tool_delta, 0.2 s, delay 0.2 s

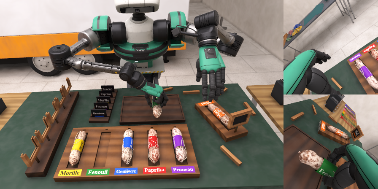R 41 566 724, 8 100 -1, 100 -8 -1, 32, tips 15 22 124, 24 69 125, 7 69 125, -10 42 56, -22 41 51. L 189 376 562, 0 100 0, 0 0 100, 96, tips 15 12 123, 21 -106 124, 4 -106 125, -13 -107 122, -28 -104 102. Base. Camera 1485, -3 57 82, 100 5 0

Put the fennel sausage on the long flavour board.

R435424475500501500485t501516496i499491498m500493498r500500500l501500501 L500500500 B500500500
